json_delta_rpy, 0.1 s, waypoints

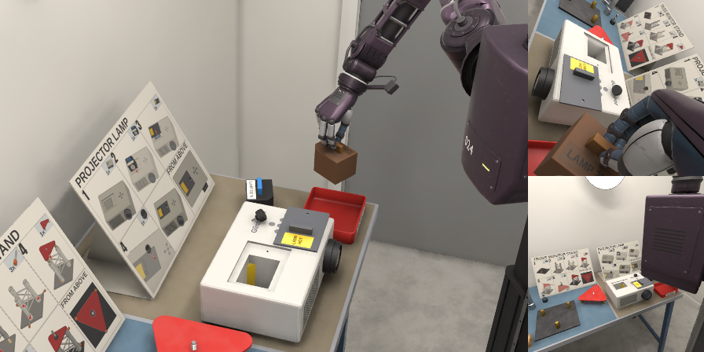R 194 -475 1020, 0 0 -100, 87 49 0, 3, tips 13 32 104, 20 47 105, 6 47 105, -9 35 47, -18 35 43. Base. Camera 641 911 1926, -17 -81 -57, -98 19 2

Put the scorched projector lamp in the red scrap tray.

{"arm": {"position": {"x": -9.6, "y": -9.0, "z": -67.0}, "rotation": {"roll": 0.0, "pitch": 0.0, "yaw": -1.4}, "grip": 0.00, "thumb": {"thumb_x": 7.7, "thumb_y": 41.6, "thumb_z": -29.5}, "index": {"index_x": -4.4, "index_y": -21.7, "index_z": -11.6}, "middle": {"middle_x": -2.7, "middle_y": -21.0, "middle_z": -13.7}, "ring": {"ring_x": -0.3, "ring_y": -0.7, "ring_z": 0.5}, "little": {"little_x": 0.4, "little_y": 0.0, "little_z": -0.1}}, "base": {"forward": -0.1, "left": 0.0, "turn_left": 0.0}}
